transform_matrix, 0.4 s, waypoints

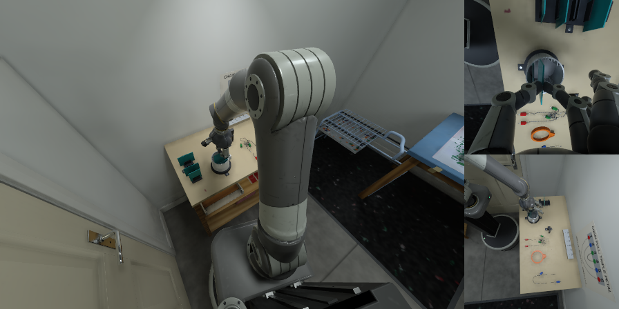R 547 60 144, 11 4 -99, 95 29 12, 0, tips 0 -9 175, 30 97 176, 0 10 177, -30 97 176. Camera 14 137 777, 62 -16 -77, -25 -97 0
matrix: -0.295 0.949 0.113 0.547 0.956 0.292 0.043 0.060 0.008 0.120 -0.993 0.144; gripper: 0.000; thumb: 0.000 -0.009 0.175; index: 0.030 0.097 0.176; middle: 0.000 0.010 0.177; ring: -0.030 0.097 0.176

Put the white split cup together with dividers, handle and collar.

matrix: -0.305 0.946 0.110 0.547 0.952 0.303 0.035 0.060 -0.001 0.116 -0.993 0.114; thumb: 0.000 0.004 0.168; middle: 0.000 -0.012 0.165
